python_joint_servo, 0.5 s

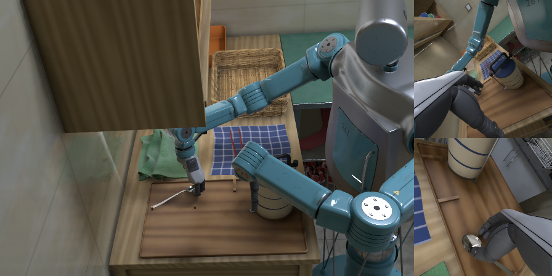R joints 54 26 -38 63 58 -92 -77, 535 -272 48, 3 -38 -92, -8 92 -38, 31, tips 15 24 124, 21 70 125, 4 70 125. L joints 96 30 -84 91 114 -68 -42, 460 36 274, 0 0 -100, 17 98 0, 96, tips 15 12 123, 21 -104 125, 4 -106 125. Torso joints 335. Base. Camera 805 916 1221, -21 -75 -63, -94 32 -7
right.servo_j([0.941, 0.455, -0.667, 1.103, 1.011, -1.602, -1.340])
right.gripper.move(0.031)
right.move_thumb(0.015, 0.024, 0.124)
right.move_index(0.021, 0.070, 0.125)
right.move_middle(0.004, 0.070, 0.125)
left.servo_j([1.675, 0.516, -1.458, 1.581, 1.991, -1.188, -0.738])
left.gripper.move(0.096)
left.move_thumb(0.015, 0.012, 0.123)
left.move_index(0.021, -0.104, 0.125)
left.move_middle(0.004, -0.106, 0.125)
torso.move(0.335)
base.move(0.000, 0.000, 0.000)

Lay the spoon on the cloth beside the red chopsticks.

right.servo_j([0.934, 0.440, -0.691, 1.078, 0.972, -1.572, -1.334])
right.move_index(0.021, 0.070, 0.126)
left.move_index(0.021, -0.105, 0.124)
